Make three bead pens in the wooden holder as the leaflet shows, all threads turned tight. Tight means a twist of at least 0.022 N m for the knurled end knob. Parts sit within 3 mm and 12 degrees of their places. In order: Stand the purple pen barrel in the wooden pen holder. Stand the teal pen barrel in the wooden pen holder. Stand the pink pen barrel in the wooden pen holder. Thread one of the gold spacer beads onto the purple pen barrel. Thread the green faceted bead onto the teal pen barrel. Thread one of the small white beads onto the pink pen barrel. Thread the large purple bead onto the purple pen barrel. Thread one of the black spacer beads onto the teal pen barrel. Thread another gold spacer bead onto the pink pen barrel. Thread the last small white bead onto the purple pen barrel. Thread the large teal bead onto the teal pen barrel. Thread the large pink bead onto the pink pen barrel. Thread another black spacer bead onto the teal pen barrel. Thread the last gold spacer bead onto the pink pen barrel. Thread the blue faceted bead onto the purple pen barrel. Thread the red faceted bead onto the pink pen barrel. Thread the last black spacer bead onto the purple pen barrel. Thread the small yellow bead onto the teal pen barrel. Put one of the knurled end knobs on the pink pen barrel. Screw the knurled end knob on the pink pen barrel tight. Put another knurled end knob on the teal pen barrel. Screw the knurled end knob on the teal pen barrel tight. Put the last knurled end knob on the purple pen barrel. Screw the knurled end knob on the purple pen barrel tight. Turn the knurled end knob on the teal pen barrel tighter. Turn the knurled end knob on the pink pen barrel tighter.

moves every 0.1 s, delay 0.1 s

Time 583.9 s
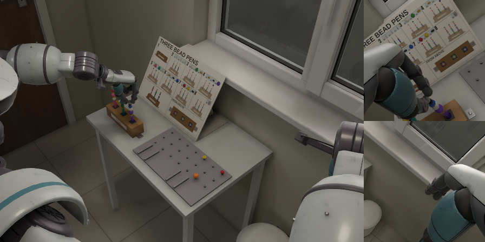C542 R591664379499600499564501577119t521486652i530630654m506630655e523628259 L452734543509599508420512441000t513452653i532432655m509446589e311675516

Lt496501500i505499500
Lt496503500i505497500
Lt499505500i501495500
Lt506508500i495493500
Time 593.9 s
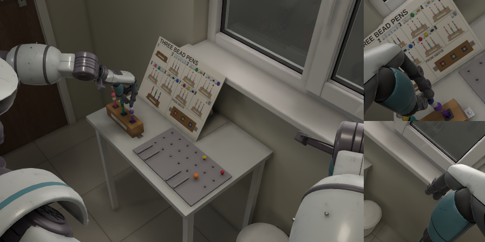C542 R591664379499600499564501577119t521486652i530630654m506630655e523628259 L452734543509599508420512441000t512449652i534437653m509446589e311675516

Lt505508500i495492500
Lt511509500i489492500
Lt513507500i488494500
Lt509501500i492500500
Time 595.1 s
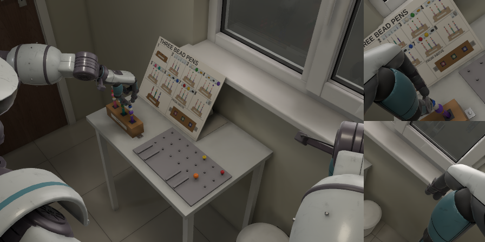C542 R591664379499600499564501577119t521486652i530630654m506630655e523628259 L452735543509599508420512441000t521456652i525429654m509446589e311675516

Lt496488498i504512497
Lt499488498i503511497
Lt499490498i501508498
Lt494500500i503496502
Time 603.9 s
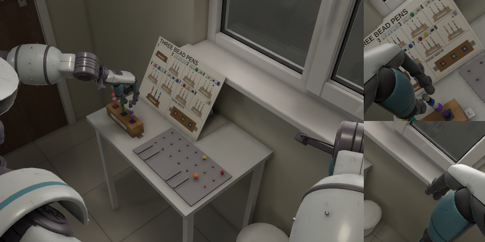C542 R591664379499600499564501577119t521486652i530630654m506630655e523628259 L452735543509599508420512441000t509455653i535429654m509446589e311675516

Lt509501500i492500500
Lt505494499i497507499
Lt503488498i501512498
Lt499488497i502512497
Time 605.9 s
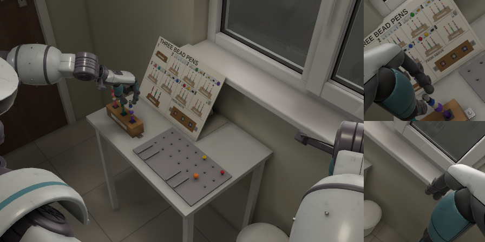C542 R591664379499600499564501577119t521486652i530630654m506630655e523628259 L452735543509599508420512441000t512457653i534427654m509446589e311675516

Lt507497499i496504499
Lt503491498i500510498
Lt502488497i502513497
Lt499490498
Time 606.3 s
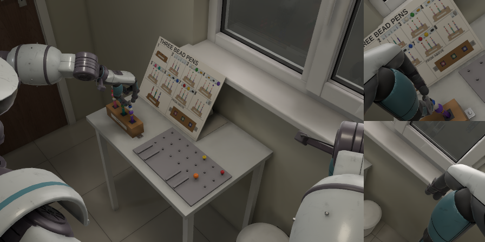C542 R591664379499600499564501577119t521486652i530630654m506630655e523628259 L452735543509599508420512441002t522458652i525426654m509446589e311675516

hold
Lt498491498
Lt499490497i502510497
Lt498490497
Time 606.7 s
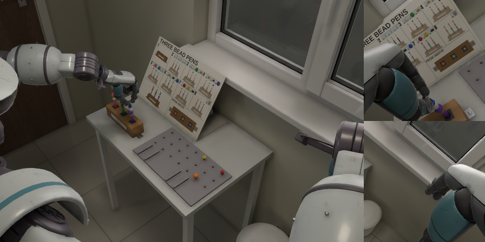C542 R591664379499600499564501577119t521486652i530630654m506630655e523628259 L452735543509599508420512441000t522456652i525429654m509446589e311675516

hold
Li502510497
Lt498490498
Li502510497
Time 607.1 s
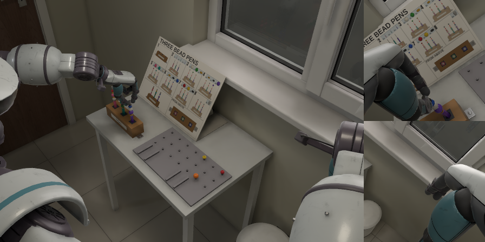C542 R591664379499600499564501577119t521486652i530630654m506630655e523628259 L452735543509599508420512441000t520455652i526429654m509446589e311675516

Lt498501500i502499500
Lt497505500i503495500
Lt498506500
Lt500505500i500495500
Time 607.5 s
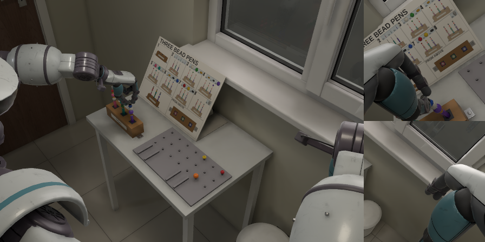C542 R591664379499600499564501577119t521486652i530630654m506630655e523628259 L452735543509599508420512441000t518455652i529430654m509446589e311675516

Lt503503500i496497500
Lt506502500i494498500
Lt506501500i495499500
Lt504497500i498503500
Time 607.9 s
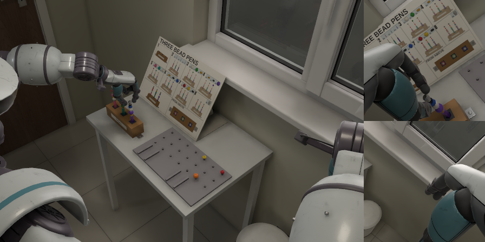C542 R591664379499600499564501577119t521486652i530630654m506630655e523628259 L452735543509599508420512441005t519461652i527424654m509446589e311675516

Lt502492499i500508499
Lt501488498i501512498
Lt499489497i502511497
hold
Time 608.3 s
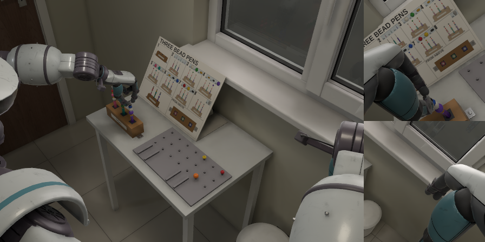C542 R591664379499600499564501577119t521486652i530630654m506630655e523628259 L452735543509599508420512441000t523457652i524428654m509446589e311675516

hold
Lt499491497i501510497
hold
hold
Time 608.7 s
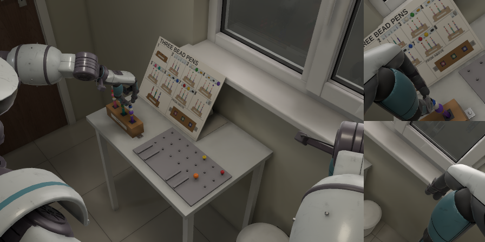C542 R591664379499600499564501577119t521486652i530630654m506630655e523628259 L452735543509599508420512441000t522456652i525428654m509446589e311675516

Lt499490498i502510497
hold
hold
Lt499501500i501500500
Lt498504500i501497500
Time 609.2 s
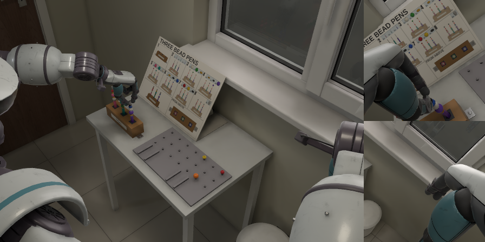C542 R591664379499600499564501577119t521486652i530630654m506630655e523628259 L452735543509599508420512441000t521456653i525428655m509446589e311675516

L500501500t498505499i502496499
Li501497499
Lt501503500i499498500
Lt502501500i497499500
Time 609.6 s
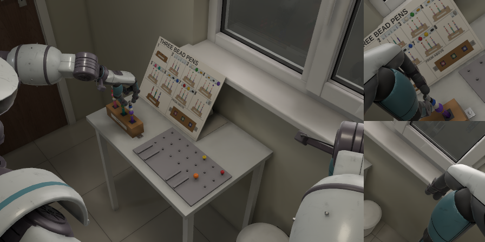C542 R591664379499600499564501577119t521486652i530630654m506630655e523628259 L452735543509599508420512441004t519460652i527425654m509446589e311675516

Lt503501500
Lt502498500i498502500
Lt502494499i500506499
Lt501489498i501511498
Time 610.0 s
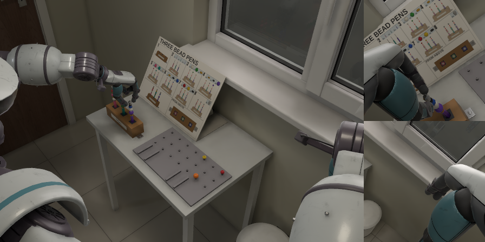C542 R591664379499600499564501577119t521486652i530630654m506630655e523628259 L452735543509599508420512441005t522461652i524424654m509446589e311675516

Lt502488498i502512498
Lt499490498i502510498
hold
hold
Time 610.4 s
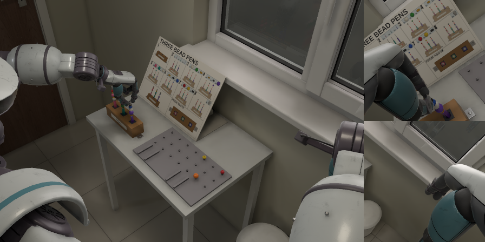C542 R591664379499600499564501577119t521486652i530630654m506630655e523628259 L452735543509599508420512441000t523456652i525429655m509446589e311675516

hold
hold
Lt499491497
hold
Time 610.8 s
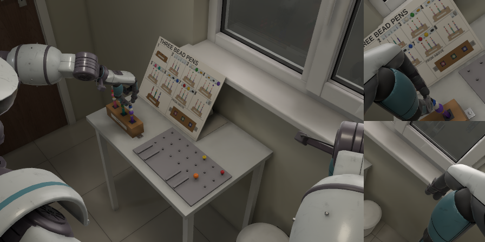C542 R591664379499600499564501577119t521486652i530630654m506630655e523628259 L452735543509599508420512441000t522456652i525429655m509446589e311675516

hold
hold
Lt501494498i501506497
Lt500501500i501500499
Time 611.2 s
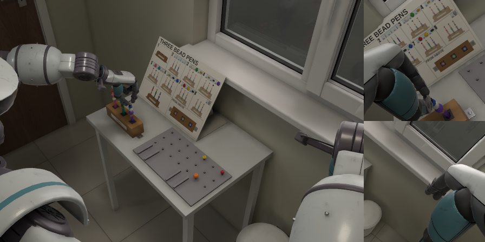C542 R591664379499600499564501577119t521486652i530630654m506630655e523628259 L452735543509599508420512441000t521456652i525429655m509446589e311675516

Lt499505500i500495500
hold
hold
hold
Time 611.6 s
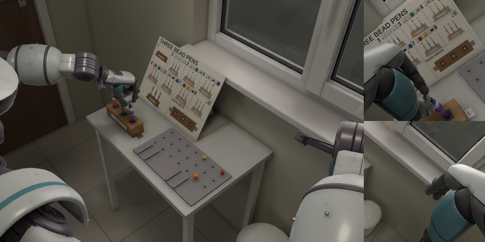C542 R591664379499600499564501577119t521486652i530630654m506630655e523628259 L452735543509599508420512441005t521460652i525424654m509446589e311675516

Lt500501500
Lt500500501
Li499500500m500500502
Lt501500501i499499501m500499504
hold
L500497500i499500500
L500490500
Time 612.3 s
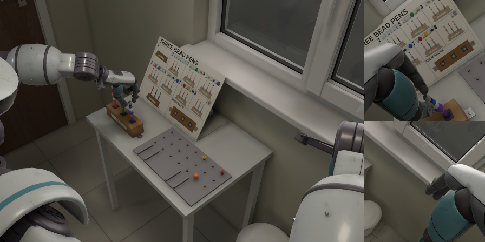C542 R591664379499600499564501577119t521486652i530630654m506630655e523628259 L452735543509599508420512441007t521461653i524422655m509446592e311675516

L500485500
L500483499
L500487499
L500493499
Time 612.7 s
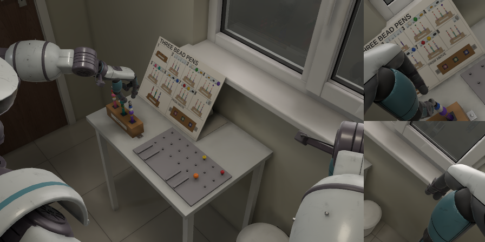C542 R591664379499600499564501577119t521486652i530630654m506630655e523628259 L452729543510599508420512441007t521461653i524423655m509445593e311673516

hold
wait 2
Lt500504501i500493502m499500503
Lt500518503i499479503m499498521
Lt500537502i505464502m498475549
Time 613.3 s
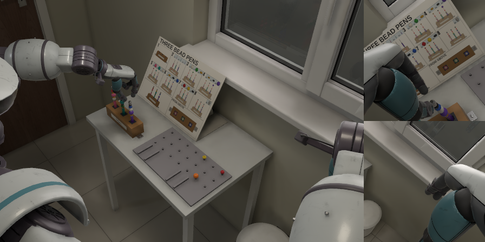C542 R591664379499600499564501577119t521486652i530630654m506630655e523628259 L452728543509599508420512441008t521462654i523422655m509445593e311673516

Lt500543499i506462499m499437556
Lt501532496i509469496m501436538
Lt500520496i507481496
Lm502481500
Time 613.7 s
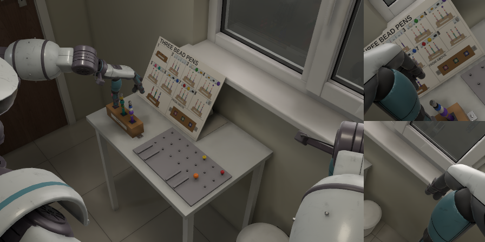C542 R591664379499600499564501577119t521486652i530630654m506630655e523628259 L452728543509599508420512441085t521500655i528383657m507407650e311673516

Lm501487500
hold
hold
Lm500499500
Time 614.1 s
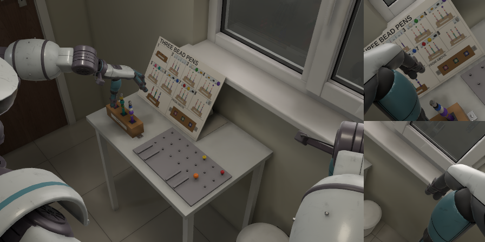C542 R591664379499600499564501577119t521486652i530630654m506630655e523628259 L452728543509599508420512441119t521514652i534370654m509371654e311673516

L500500500500499500500t500494501i500501500m500502500
L500500501499496501500t500491501i500505501m500505500
L500500501498493503500t500488501i500508501m500508500
L500500502496489505500t500489500i500510500m500510500
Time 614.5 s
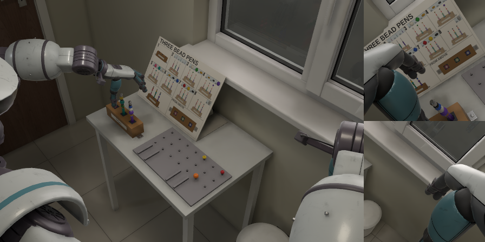C542 R591664379499600499564501577119t521486652i530630654m506630655e523628259 L452728543508599507422511438113t521507653i534374654m509373654e311673516

L500500503496486506500t500489500i500510500m500511500
L500500503496486505500t500489500i500510500m500511500
L500500502497489504500t500489500i500510500m500511500e513498505
L499500501498494502500t500489500i500511500m500511500
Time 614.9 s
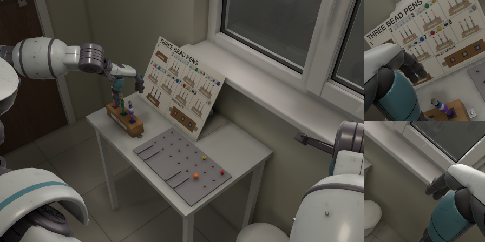C542 R591664379499600499564501577119t521486652i530630654m506630655e523628259 L451728544501600502434502425086t522493653i533387655m509386654e317674518

Lt500489500i500511500m500511500
Lt500489500i500511500m500511500
Lt500491500i500511500m500511500
Lt500492500i500511500m500511500
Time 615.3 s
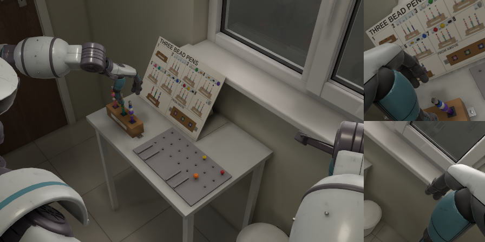C542 R591664379499600499564501577119t521486652i530630654m506630655e523628259 L451728544500600501437500423059t521480653i533401655m509400654e319673519

Lt500492500i500511500m500512500
Lt500492500i500511500m500512500
Lt500491500i500511500m500511500
Lt500491500i500505500m500505500
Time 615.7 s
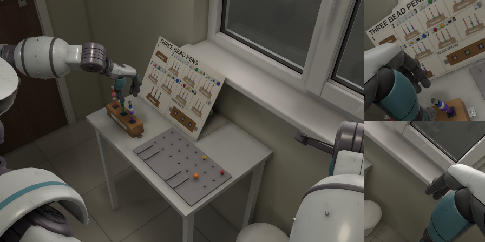C542 R591664379499600499564501577119t521486652i530630654m506630655e523628259 L451728544500600501437500423035t521470653i533414655m509415655e319673519

Lt500497500i500505500m500505500
Lt500497500i500504500
Lt500500499i500501500m500501500
Lt500495499i500503499m500502499
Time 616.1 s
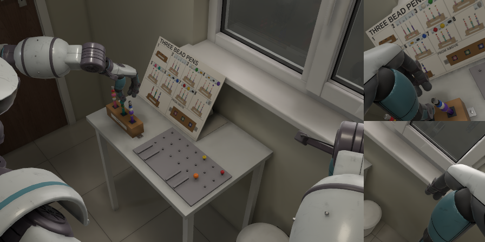C542 R591664379499600499564501577119t521486652i530630654m506630655e523628259 L451728544500600501437500423023t522465653i533421655m509421655e319673519

Lt500498500i500501500m500501500
Lt500499500i500502500
Lt500496499i500503499m500503499
Lt500501500i501500500m501500500
L500501500t500501500i500499500
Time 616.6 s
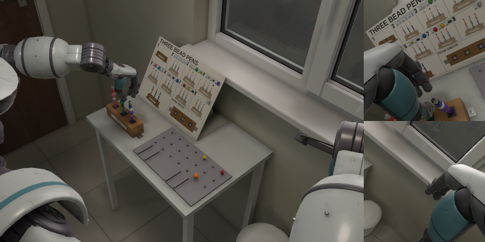C542 R591664379499600499564501577119t521486652i530630654m506630655e523628259 L451728544500600501437500423017t522461652i533424654m509423654e319673519

L501507497t500502501m500499501
L502513494
L503517495
L502515498
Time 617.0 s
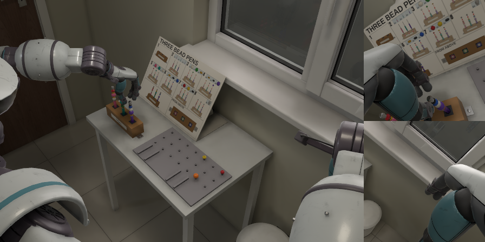C542 R591664379499600499564501577119t521486652i530630654m506630655e523628259 L452732543500600501437500423020t522462653i533422654m509422655e319674519

L501510500
hold
hold
Lt500498500i500501500m500502500
Lt500495500i500504500m500505500
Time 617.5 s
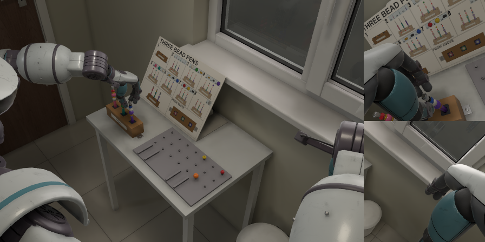C542 R591664379499600499564501577119t521486652i530630654m506630655e523628259 L452735542500600501437500423020t522462653i533422654m509422655e320676519

Lm500505500
Lt500496500i500504500m500506500
Lt500496500i500504500m500506500
Lt500496500i500504500m500506500
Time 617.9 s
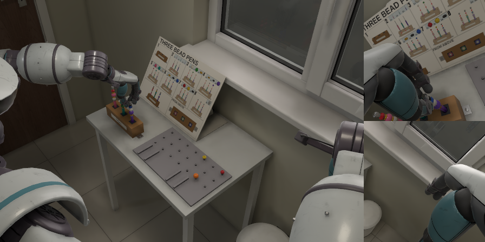C542 R591664379499600499564501577119t521486652i530630654m506630655e523628259 L452735542500600501437500423011t522458653i533426654m509427655e320676519

Lt500496500i500504500m500506499
Lt499496500i500505500
Lt500499500i500501500m500501500
Lt500495498i499501499m500501499
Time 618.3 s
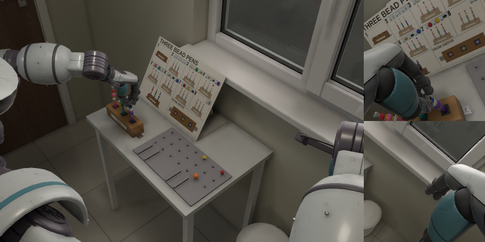C542 R591664379499600499564501577119t521486652i530630654m506630655e523628259 L452735542500600501437500423002t522455654i534430655m509434655e320676519

Lt501492497i499502498m500503498
Lt501491497i499504498
Li499505498m499504498
hold
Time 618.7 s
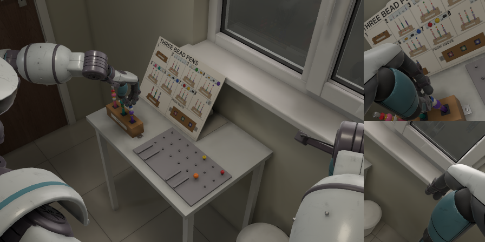C542 R591664379499600499564501577119t521486652i530630654m506630655e523628259 L452735542500600501437500423001t522453653i534429654m509434654e320676519

Lt500494498i499505499m500502499
Lt500496499i499504499m500501500
Lm500500501
L500500500500503501500
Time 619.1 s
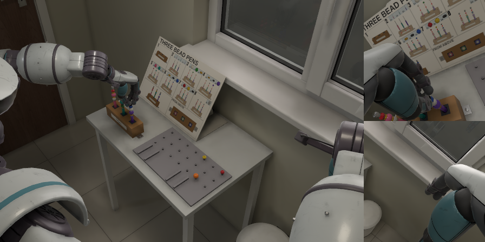C542 R591664379499600499564501577119t521486652i530630654m506630655e523628259 L452735542500600501437500423000t522453653i534429655m509435654e320676519

L500500500500517501500t500495499e491492499
L499500501500531500500e486484498
L498499502499538500500
L499500502499538499500t500494498i499506498
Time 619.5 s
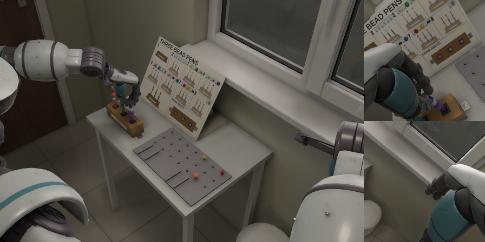C542 R591664379499600499564501577119t521486652i530630654m506630655e523628259 L452735542498600502417500444000t522452653i533429655m508436654e317673519

L500500502499536499500t500493498i499507498m500501500
L500499502499535499500
L501499502499536499500t500493498i499506499m500502499e510499504
L501499502499536499500m500502499
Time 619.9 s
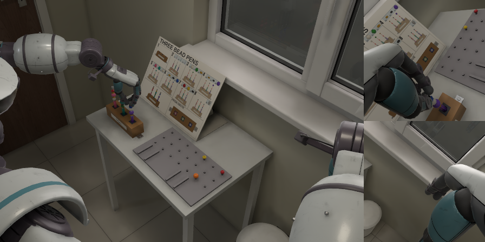C542 R591664379499600499564501577119t521486652i530630654m506630655e523628259 L452735543499600501400499491000t523451653i534430655m508437654e316671518

L502499502500538500500t499493498i499506498e522513505
L502499502500540500500e530525504
L502499501499531500500
L502499500499516500500
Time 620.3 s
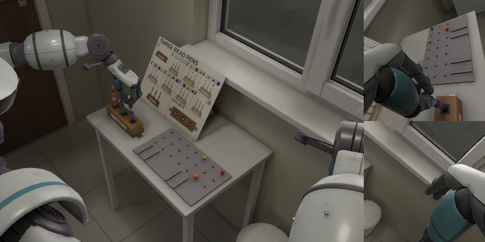C542 R591664379499600499564501577119t521486652i530630654m506630655e523628259 L452735544500600502407500537000t524450653i534430655m508439653e323676520

hold
hold
hold
hold
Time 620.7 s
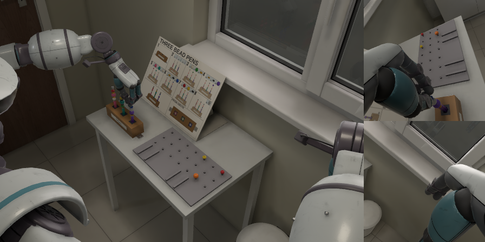C542 R591664379499600499564501577119t521486652i530630654m506630655e523628259 L452735544501600501413500549000t524450653i534430655m508440653e327678521

Lt499493498m500501500
L500499500t499495498m501499500
Lt498500499i499502499m501495501
L500499500t498505500i499499499m501490501
Lt498506501i499499500m501489502
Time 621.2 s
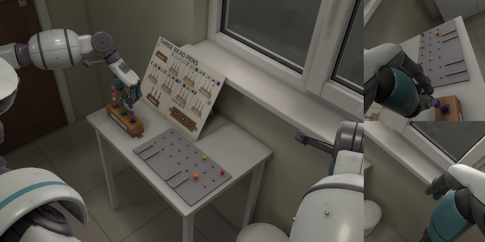C542 R591664379499600499564501577119t521486652i530630654m506630655e523628259 L452735544500600501413500549000t524450653i534430655m508440653e327678521

Lt498506501m500489502
Lt499503501m500492502
Li499502499m500494501
Lm500499500
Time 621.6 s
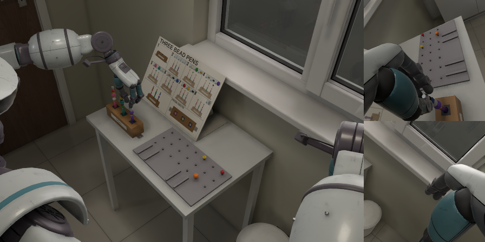C542 R591664379499600499564501577119t521486652i530630654m506630655e523628259 L452735544501600501413500549008t521456653i534428655m509427654e327678521

Lt500499500m500502500
Lm500503500
Lt500500499i500499500m500502500
Lt500504500i500495501m500497500
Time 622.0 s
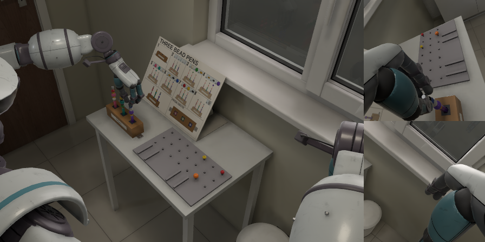C542 R591664379499600499564501577119t521486652i530630654m506630655e523628259 L452735544501600501413500549008t521456654i533429654m509427655e327678521

Li500495500m500496500
hold
hold
hold
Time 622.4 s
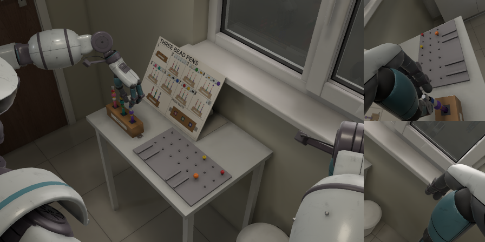C542 R591664379499600499564501577119t521486652i530630654m506630655e523628259 L452735544501600501413500549015t521459653i533424654m509424655e327678521

hold
hold
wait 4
L500500500500484500500
L499500499500468500500
